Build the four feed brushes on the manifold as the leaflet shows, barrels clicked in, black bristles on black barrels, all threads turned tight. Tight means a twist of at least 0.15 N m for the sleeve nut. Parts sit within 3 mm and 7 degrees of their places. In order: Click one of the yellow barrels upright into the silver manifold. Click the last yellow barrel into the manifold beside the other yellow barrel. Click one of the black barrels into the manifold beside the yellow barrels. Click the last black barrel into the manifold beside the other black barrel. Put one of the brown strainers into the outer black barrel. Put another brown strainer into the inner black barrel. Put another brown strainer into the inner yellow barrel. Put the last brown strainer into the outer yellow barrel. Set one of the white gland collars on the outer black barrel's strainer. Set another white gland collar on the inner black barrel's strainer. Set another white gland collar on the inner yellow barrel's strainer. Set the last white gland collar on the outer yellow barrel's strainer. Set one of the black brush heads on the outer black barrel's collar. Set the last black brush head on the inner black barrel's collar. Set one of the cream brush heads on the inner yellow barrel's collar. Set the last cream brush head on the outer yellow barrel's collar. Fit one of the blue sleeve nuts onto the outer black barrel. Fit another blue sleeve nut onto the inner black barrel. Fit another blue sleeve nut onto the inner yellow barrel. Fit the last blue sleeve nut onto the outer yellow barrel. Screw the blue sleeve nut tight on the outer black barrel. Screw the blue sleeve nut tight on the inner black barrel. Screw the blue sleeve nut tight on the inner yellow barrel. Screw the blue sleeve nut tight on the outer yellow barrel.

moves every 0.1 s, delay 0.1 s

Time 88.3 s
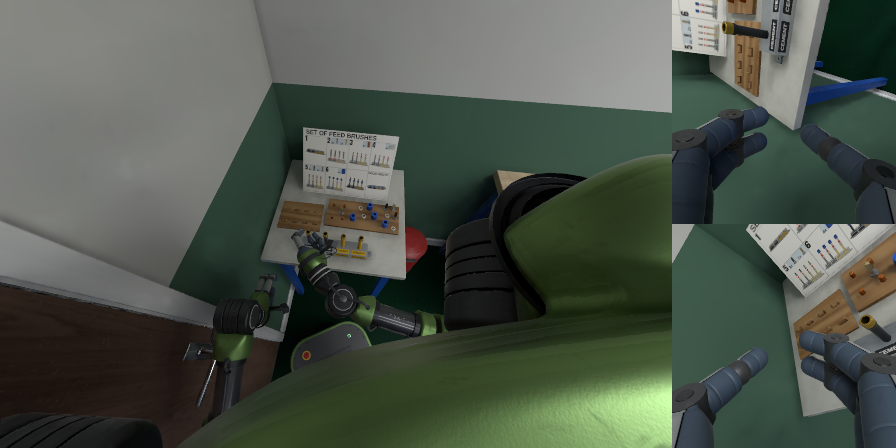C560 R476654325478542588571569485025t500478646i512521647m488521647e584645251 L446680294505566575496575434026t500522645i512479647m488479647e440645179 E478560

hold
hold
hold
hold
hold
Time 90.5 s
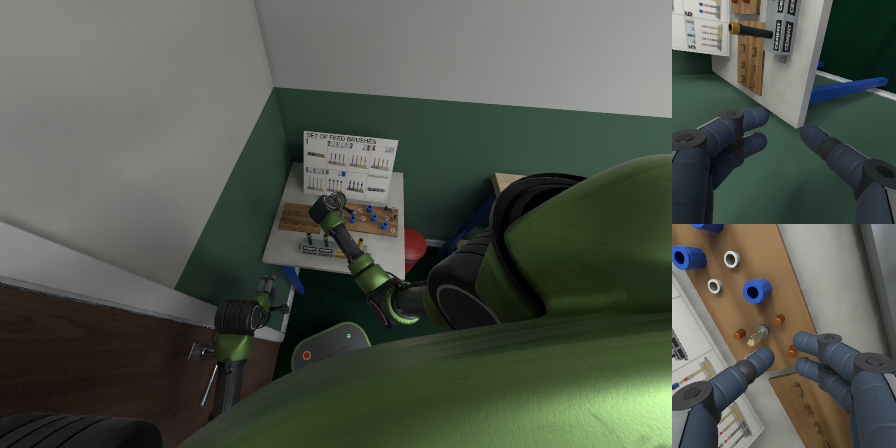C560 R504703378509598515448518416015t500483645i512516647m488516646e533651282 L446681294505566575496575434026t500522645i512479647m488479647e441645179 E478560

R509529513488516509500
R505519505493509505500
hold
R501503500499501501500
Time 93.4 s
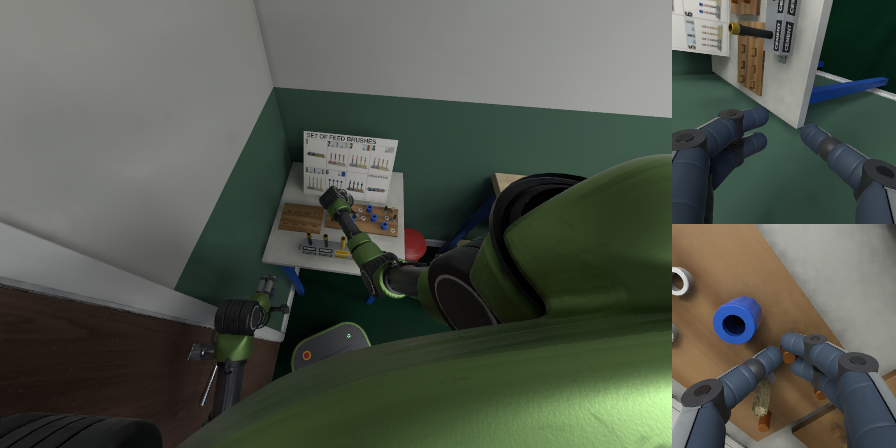C560 R507720382500600500433500426002t500491645i512507646m488512647e530648292 L446681293505566575496575434026t500522645i512479647m488479647e441645178 E478560

R501487499500501500500
R500474497
R499462495
R493454489
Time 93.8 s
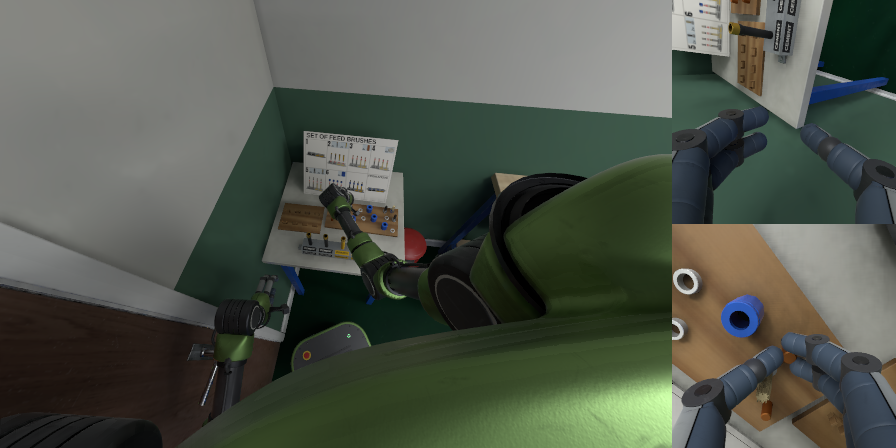C560 R507714382500600500433500426001t500491646i512507646m488511647e531648290 L446681293505566575496575434026t500522645i512479647m488479647e441645178 E478560

R482452480500498500500
R470455471500497500500
R462460464500496500500
R458465460500495500500
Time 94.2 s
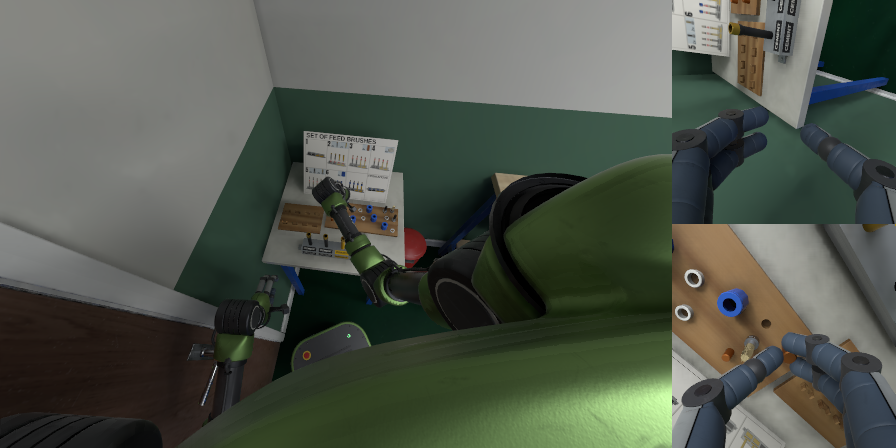C560 R499699374500600501434501424001t500491646i512507646m488511647e530650286 L446681293505566575496575434026t500522645i512479647m488479647e440645178 E478560

R456468459500494500500
R456470459499494501500
R457471460499495501500
R459474463499496501500
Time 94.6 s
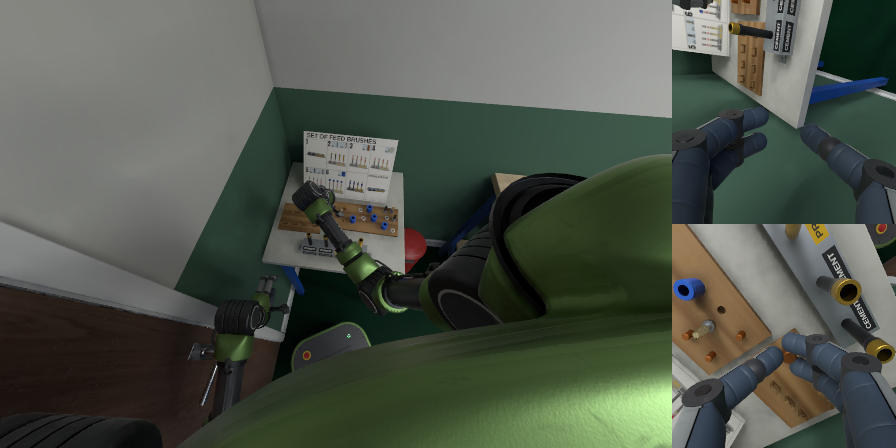C560 R484689361500600501439501420001t500491646i512507646m488511647e528650281 L446681294505566575496575434026t500522645i512479647m488479647e441645179 E478560

R463478467499496500500
R470487472
R478497479499498500500
R486503486
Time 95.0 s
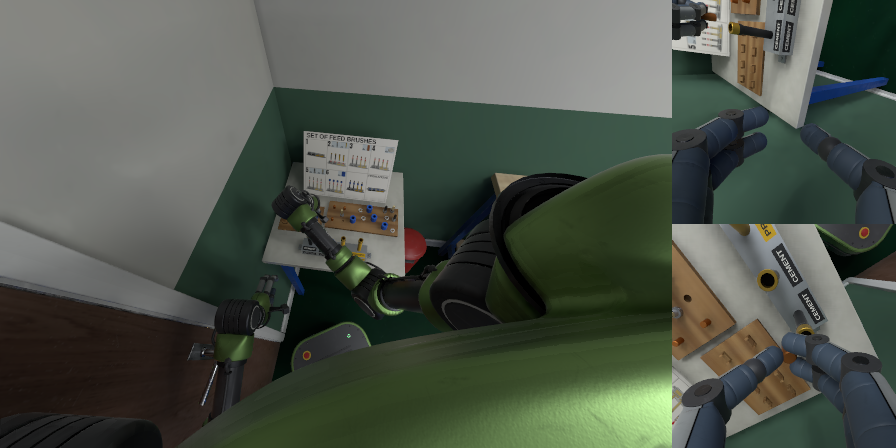C560 R473684351500600500442500418001t500491646i512507646m488511647e525650280 L446681294505566575496575434026t500522645i512479647m488479647e441645179 E478560

R493503493500499500500
hold
hold
hold
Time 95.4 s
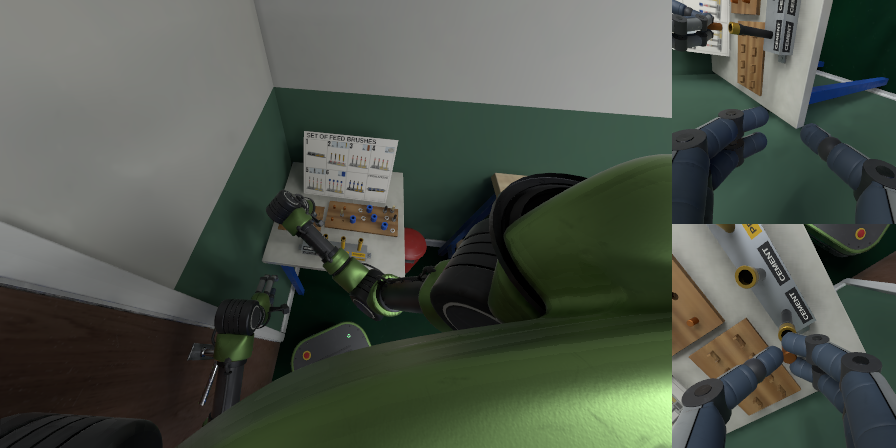C560 R471685350500600500443500418001t500491646i512507646m488511647e524650280 L446681294505566575496575434026t500522645i512479647m488479647e441645179 E478560

R502504499499500503500
R503508499499500506500
R504511499499500507500
R503514499
R502514499
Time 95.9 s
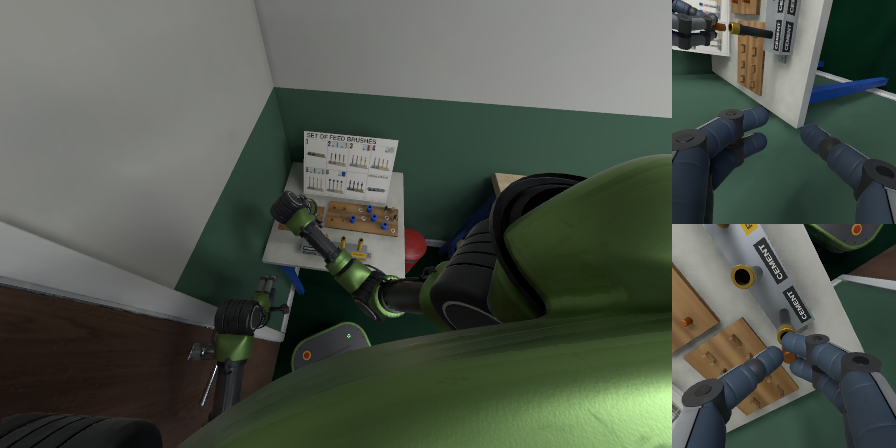C560 R472687350495600499443496418001t500491646i512507646m488511647e527651278 L446681294505566575496575434026t500522645i512479647m488479647e441645179 E478560

R501514499
R501510499500500501500
hold
hold
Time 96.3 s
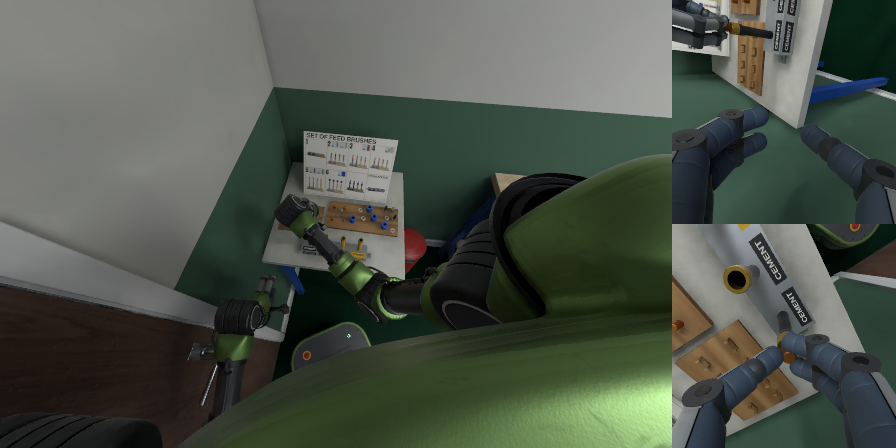C560 R472692350493600499443495418001t500491646i512507646m488511647e527651277 L446681294505566575496575434026t500522645i512479647m488479647e441645179 E478560

hold
hold
R500499500500499500500m500497499
Rt500501500m500499500
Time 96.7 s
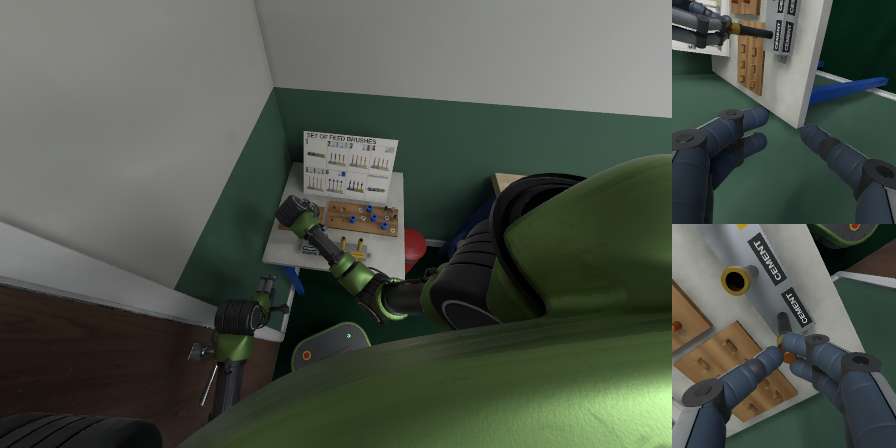C560 R472692350493600499443495418001t500491646i512507646m488511647e528651277 L446681294505566575496575434026t500522645i512479647m488479647e441645179 E478560

Rt500499500i500501500m500501500
R501498499500500500500t500498500i500503500m500502500
R501491499t500496500i500504500m500503500
R503483500t500495500i500505500m500504500
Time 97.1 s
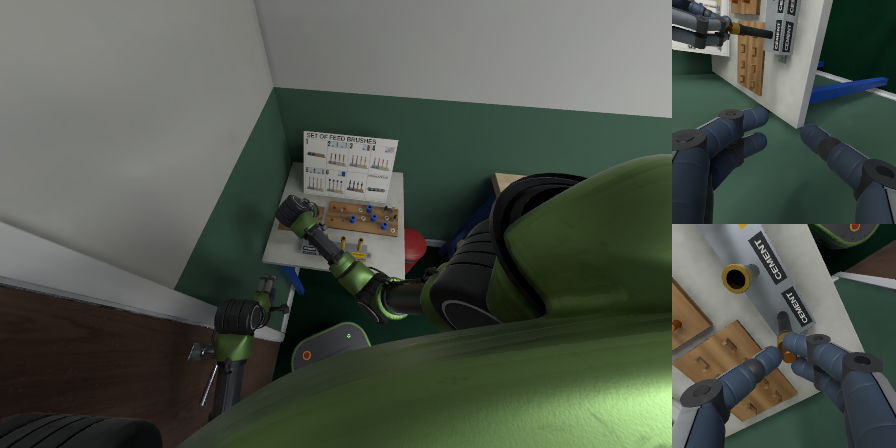C560 R472691350493600499444495418005t500489646i512509646m488514647e527651278 L446681294505566575496575434026t500522645i512479647m488479647e441645179 E478560

R509480509501498501500t500494500i500506501m500504500
R518483520502496502500m500501500
R526499532504495501500
R530515541504496500500i500502500
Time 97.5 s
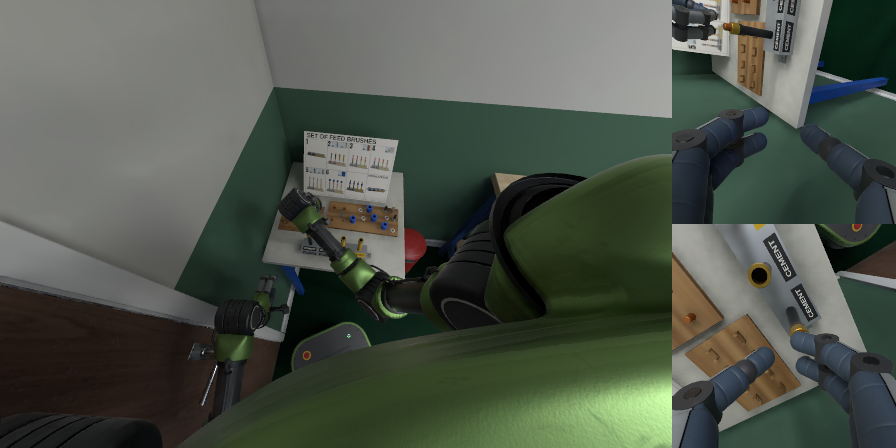C560 R476686355492600500447496416015t500483646i512514647m488516647e528651279 L446681294505566575496575434026t500522645i512479647m488479647e441645179 E478560

R532528545504496498500
R531533548503496497500
R530536547502496496500
R528536546501497496500
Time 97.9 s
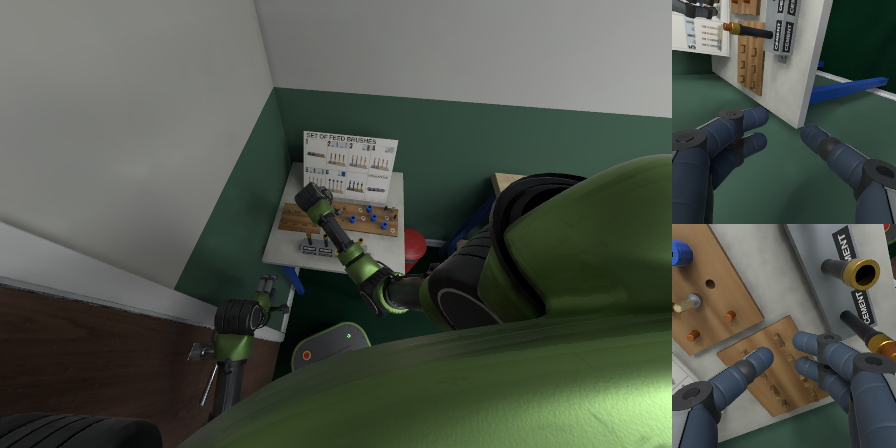C560 R486696371494600503450500413016t500483646i512516647m488516647e529650283 L446681294505566575496575434026t500522645i512479647m488479647e441645179 E478560

R525536540499497496500
R521534534499497496500
R514532522498497497500
R508527513499498498500
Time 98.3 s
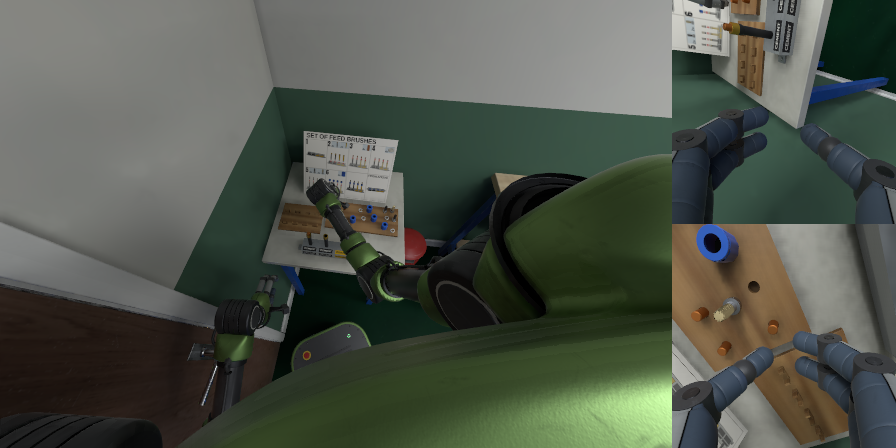C560 R493708383499600501453500412016t500483646i512516647m488516647e528648291 L446681293505566575496575434026t500522645i512479647m488479647e441645178 E478560

R504518505499499499500
R502509501
hold
hold
